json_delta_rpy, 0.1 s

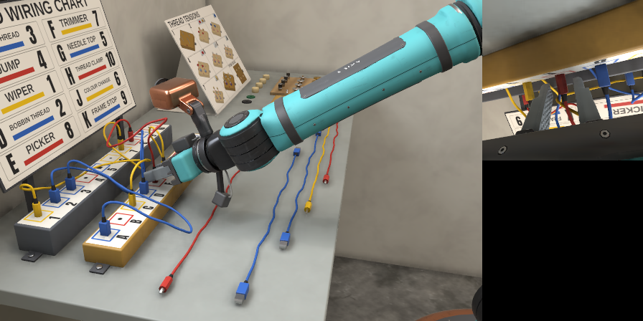R 766 101 56, 88 -14 -46, 15 99 0, 28. Base. Camera 359 843 455, 28 -87 -41, -95 -31 0

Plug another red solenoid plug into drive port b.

{"arm": {"position": {"x": -7.5, "y": 1.8, "z": 6.5}}}
